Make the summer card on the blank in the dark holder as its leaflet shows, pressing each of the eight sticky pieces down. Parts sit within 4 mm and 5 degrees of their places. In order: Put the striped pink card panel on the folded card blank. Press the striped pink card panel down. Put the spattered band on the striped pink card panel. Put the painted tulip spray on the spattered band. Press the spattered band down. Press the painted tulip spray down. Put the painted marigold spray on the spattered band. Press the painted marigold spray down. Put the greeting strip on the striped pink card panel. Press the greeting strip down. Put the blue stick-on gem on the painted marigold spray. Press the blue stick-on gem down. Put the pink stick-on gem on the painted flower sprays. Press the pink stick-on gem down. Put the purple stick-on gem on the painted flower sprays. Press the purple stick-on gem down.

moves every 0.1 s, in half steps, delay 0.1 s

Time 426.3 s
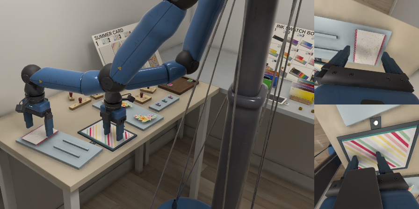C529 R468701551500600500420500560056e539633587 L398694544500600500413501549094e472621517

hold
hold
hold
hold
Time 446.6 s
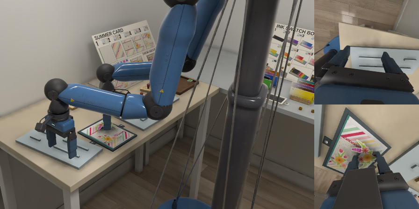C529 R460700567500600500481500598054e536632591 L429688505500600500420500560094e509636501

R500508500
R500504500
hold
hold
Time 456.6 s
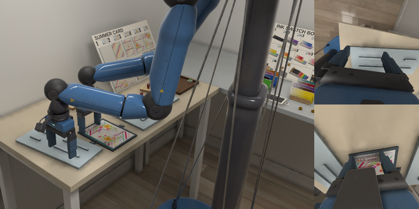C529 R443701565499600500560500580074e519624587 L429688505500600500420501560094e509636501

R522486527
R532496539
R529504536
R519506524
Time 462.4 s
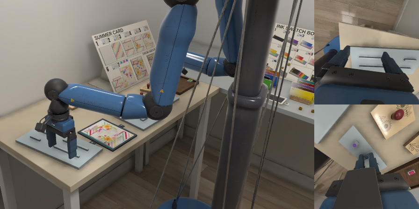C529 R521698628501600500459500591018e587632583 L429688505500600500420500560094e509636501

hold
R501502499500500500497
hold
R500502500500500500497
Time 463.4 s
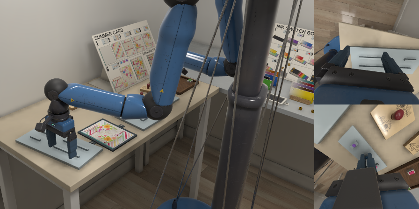C529 R521698628501600500459500591009e587632583 L429688505500600500420500560094e509636501

R496468496
R491462489500500500508
R483460478
R470462465
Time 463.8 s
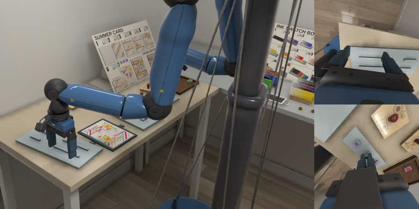C529 R518689625501600500459500591009e587632585 L429688505500600500420500560094e509636501

R453476448
R437490433
R430498423499502501508
R430500420
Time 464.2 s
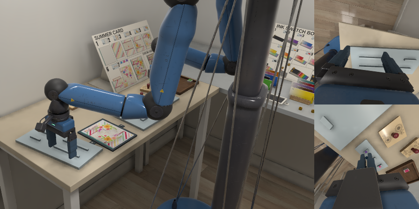C529 R508686613501600501459500591009e583634595 L429688505500600500420500560094e509636501

R430500420
R428500422
R428500422
R430500420
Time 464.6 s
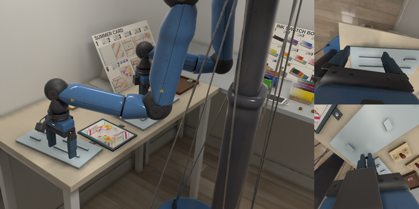C529 R492686596501600500460500592009e569637600 L429688505500600500420501560094e509636501

R430500420
R428500422
R428500422
R428502422
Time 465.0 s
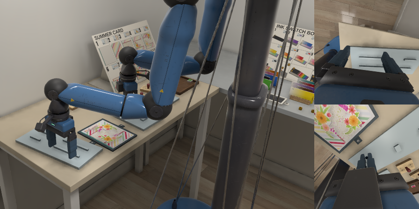C529 R476686578501600500460500592009e551636596 L429688505500600500420501560094e509636501

R432514426500502500500
R438528434
R450542446
R461548457
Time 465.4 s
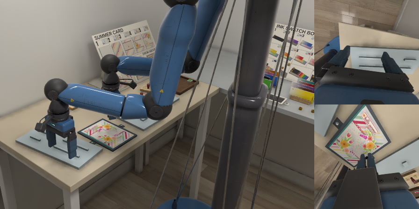C529 R462691562501600501461500592009e535632589 L429688505500600500420501560094e509636501

R474538472
R483524483
R491512492
R499504499
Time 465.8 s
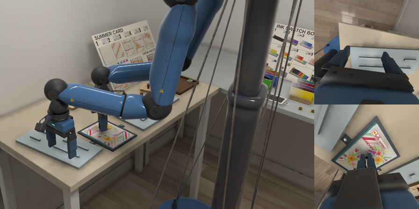C529 R457698556501600500461500592009e530630586 L429688505500600500420501560094e509636501

hold
hold
R499504501499500501500
R500508503
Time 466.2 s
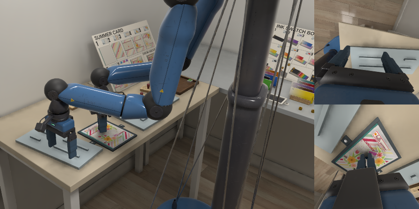C529 R457698556500600500461500592009e530630586 L429688505500600500420500560094e509636501

R501510501
R500508500
R500504500
hold
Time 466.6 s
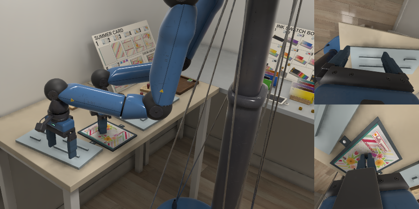C529 R457700556500600500461500592009e530630586 L429688505500600500420500560094e509636501

hold
R500500500
R500500500500500500510
R500500500500500500509
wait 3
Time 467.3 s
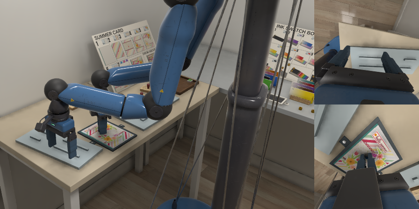C529 R457701556500600500461500592018e530630586 L429688505500600500420500560094e509636501

hold
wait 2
R503490497
R504482493
R505490486
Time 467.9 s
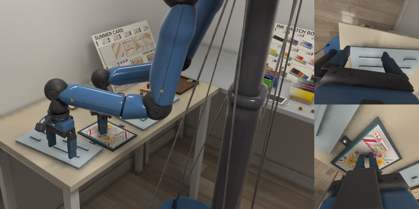C529 R457699556500600500461500592018e531630586 L429688505500600500420501560094e509636501

R507504484
R504510490
R501512496
R500510497
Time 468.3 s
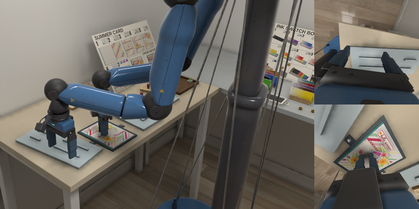C529 R458700553500600500461500592018e531630585 L429688505500600500420500560094e509636501

R500510500
hold
hold
hold
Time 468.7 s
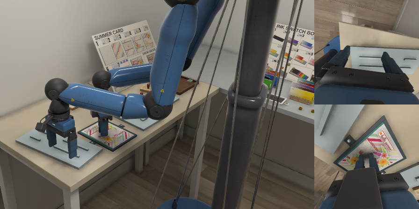C529 R458700553500600500461500592018e530630585 L430688505500600500420500560094e509636501

R500498500
R501482501
R509460511
R520446522
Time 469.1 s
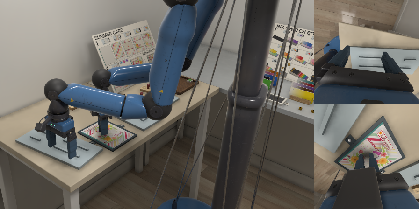C529 R459696554500600500461500592018e532631586 L429688505501600500420501560094e509636501

R532446534
R539452546
R552472562
R562492574
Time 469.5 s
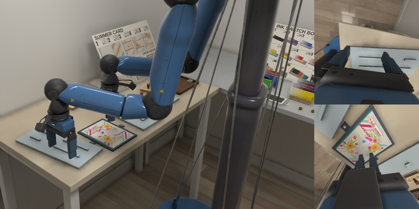C529 R467686564500600499461500592018e542634592 L429688505500600500420500560094e509636501

R568500580
R569500581
R569500581
R569500581
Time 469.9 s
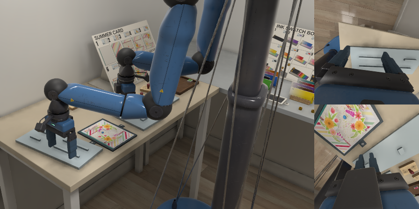C529 R482686582500600499461501592018e560637599 L429688505501600500420500560094e509636501

R568500580
R568500580
R568502580501498499500
R569502581
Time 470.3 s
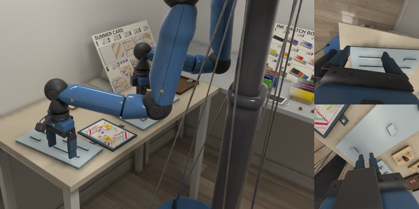C529 R497686600500600499460501592018e577636599 L429688505500600500420500560094e509636501

R568500580
R568500580
R568500583
R568500583
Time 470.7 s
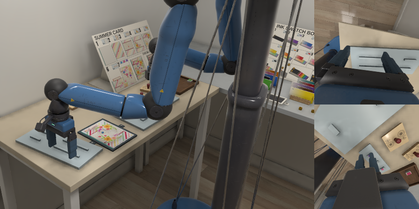C529 R512686618500600499460501592018e587633590 L429688505500600500420500560094e509636501

R568502580
R565506577
R552514562503498500500
R526514534
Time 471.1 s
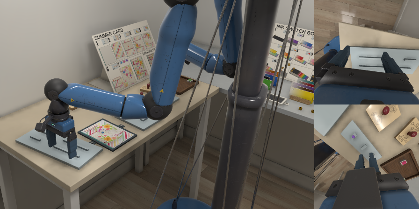C529 R526687634499600499459501591018e584632579 L429688505500600500420500560094e509636501

hold
R500502503
hold
hold
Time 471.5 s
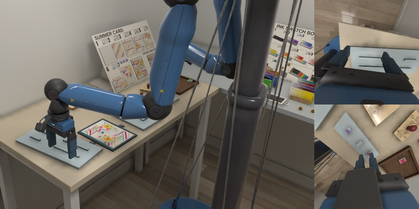C529 R527689635500600500459500591018e583632579 L429688505500600500420500560094e509636501

R507510507501502496500
R513522513503502491500
R514524514504500490500
R513524513506500491500
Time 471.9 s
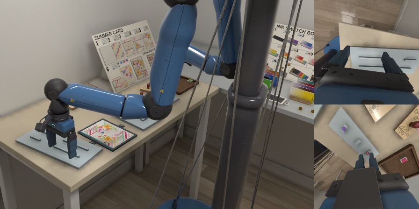C529 R529692637505600501460501591018e582632580 L429688505500600500420500560094e509636501

R507522507
R504518501501500499500
R501518499
R500516500
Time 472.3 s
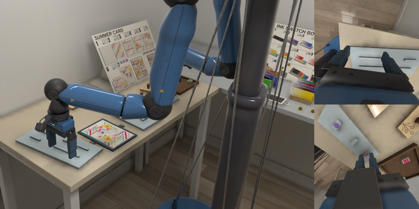C529 R530697638507600503460500592018e582633580 L429688505500600500420500560094e509636501

R500510500
R500502500
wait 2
R500502500500500500497
hold
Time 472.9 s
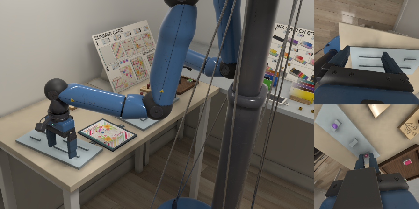C529 R530698638507600504460500592018e582633580 L429688505500600500420500560094e509636501

hold
R500502500499500499496
hold
R500502500500500500497
hold
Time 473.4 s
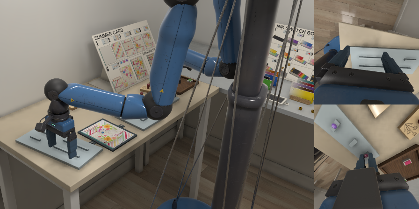C529 R530698638507600503460500592011e582633580 L429688505500600500420500560094e509636501

R501502499500500500497
hold
hold
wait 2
R501490499
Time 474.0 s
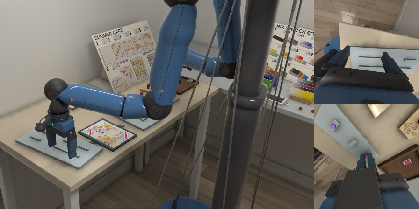C529 R530698638507600504460500592011e582633580 L429688505500600500420500560094e509636501

R501478499
R496468496
R491464489
R483462480
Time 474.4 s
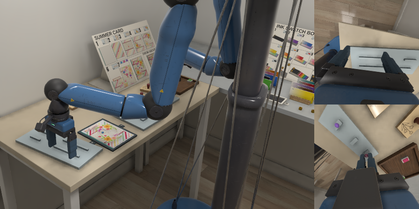C529 R529693637507600503460500592011e583632580 L429688505500600500420501560094e509636501

R473464468
R457476447499500501500
R442490430
R437498422497500503500
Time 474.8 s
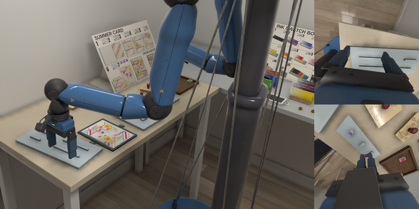C529 R521686628507600503460500592011e587633587 L429688505500600500420500560094e509636501

R435500420
R432500420497502503500
R432500420
R434500419497500503500
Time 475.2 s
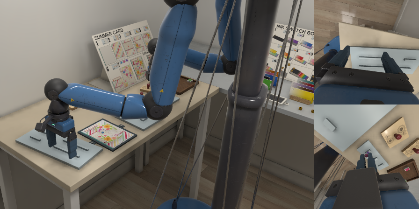C529 R507686610505600503460499592011e581635597 L429688505500600500420501560094e509636501

R432500417497500503500
R432500417497500503500
R434500419497502503500
R434500419497502503500
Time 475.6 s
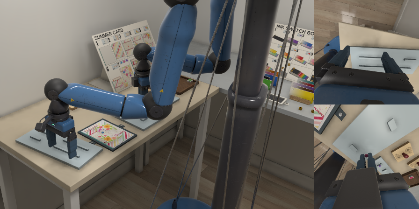C529 R492686592504600503460499592011e567637600 L429688505500600500420501560094e509636501

R432500420497500503500
R432500420497500503500
R432502420
R438514426497500503500
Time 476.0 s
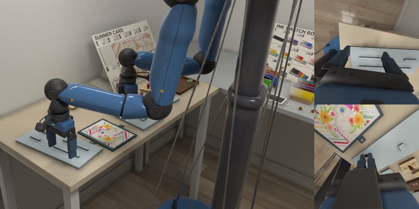C529 R478686574502600502461499592011e550636595 L429688505500600500420501560094e509636501

R444530434
R454542444497502503500
R464546457
R476536471
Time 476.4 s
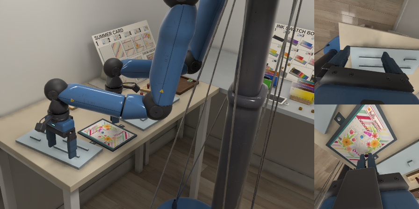C529 R467694560501600501462500592011e539633589 L429688505500600500420501560094e509636501

R481524482
R491512492
hold
hold
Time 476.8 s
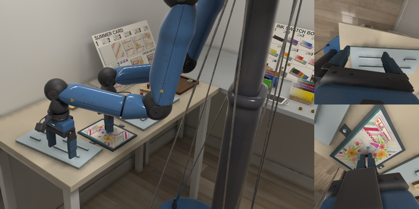C529 R464698557501600500462500592011e536632588 L429688505500600500420501560094e509636501

hold
R500500500
hold
R499504499499498501500
R497510500
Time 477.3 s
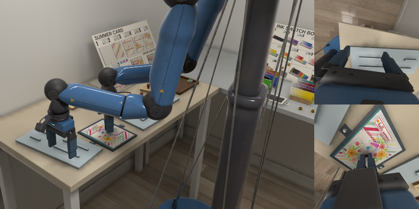C529 R463698557500600500462500592011e537632588 L429688505500600500420501560094e509636501

R500510500
R500508500
hold
hold
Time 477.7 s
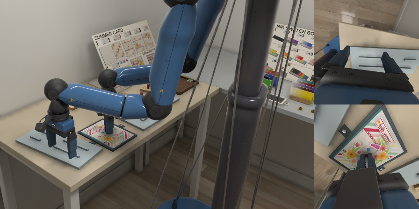C529 R463701557500600500461500592011e536632588 L429688505500600500420500560094e509636501

hold
R501500501501500501507
hold
hold
hold
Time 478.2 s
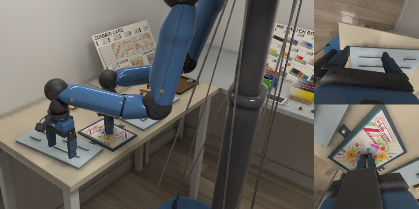C529 R463701557499600500461500592011e537632588 L429688505500600500420500560094e509636501

hold
hold
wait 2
R500490494
R500482489
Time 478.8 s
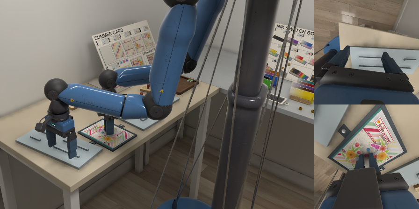C529 R463700557499600500461500592018e537632588 L429688505500600500420501560094e509636501

R498490484
R498504482
R500510486
R500510494
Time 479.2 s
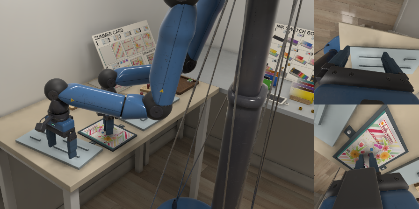C529 R463700553499600500461499592018e535632587 L429688505500600500420500560094e509636501

R500510500
R500510500
hold
hold
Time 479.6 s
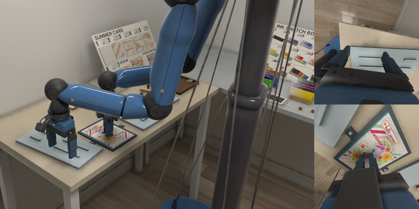C529 R463700553499600500461499592018e535631586 L430688505500600500420500560094e509636501

hold
hold
R501498501
R503484503
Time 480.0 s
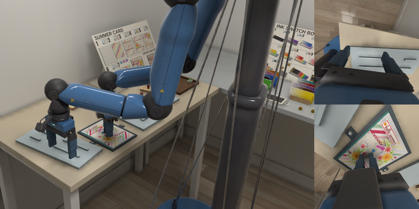C529 R463700553499600501461499592018e535632586 L430688505500600500420500560094e509636501

R507464510
R514448520
R524446532
R535452542
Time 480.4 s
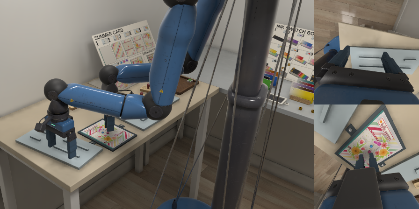C529 R465692556499600500461500592018e540633589 L429688505501600500420501560094e509636501

R546470559
R556488571
R562498580501498499500
R563500581
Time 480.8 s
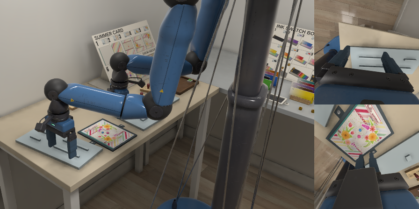C529 R476686570499600500461500592018e554636597 L429688505501600500420500560094e509636501

R563500578
R563500578500500500500
R563500578
R562500580
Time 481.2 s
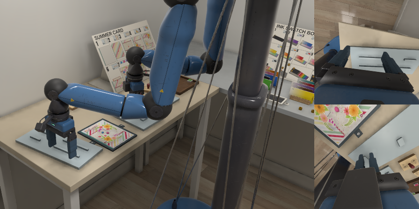C529 R490686587499600499460500592018e571636601 L429688505500600500420500560094e509636501

R562500580501498499500
R562502580
R562502580
R560506576
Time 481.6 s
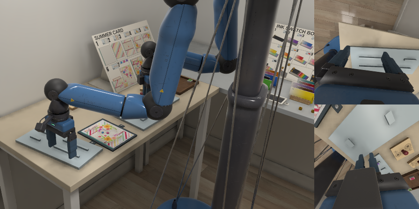C529 R504686605500600499459501591018e585634596 L429688505500600500420500560094e509636501

R549520562
R535534545
R520536528
R509528514
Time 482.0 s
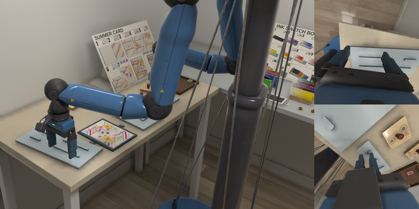C529 R514691617500600499459501591018e589632590 L429688505500600500420500560094e509636501

R503516506
hold
hold
hold
